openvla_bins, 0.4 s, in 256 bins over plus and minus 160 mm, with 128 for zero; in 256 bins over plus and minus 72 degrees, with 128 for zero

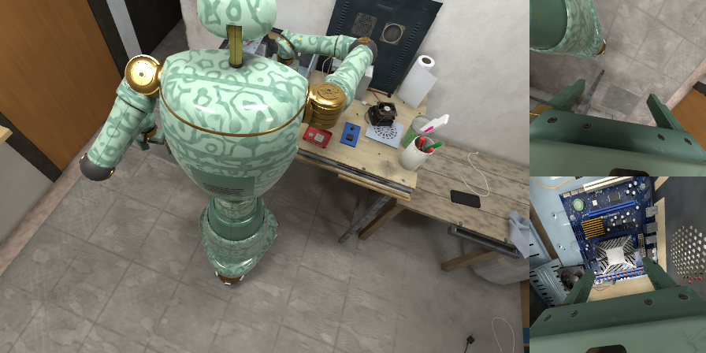R 77 -415 1301, -4 42 91, 94 31 -11, 85. L -469 -120 1286, -6 49 87, -99 -16 2, 110. Base. Camera 1934, 8 -48 -87

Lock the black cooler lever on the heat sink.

136 109 148 123 126 129 198 128 128 128 128 128 128 255 128 128 128
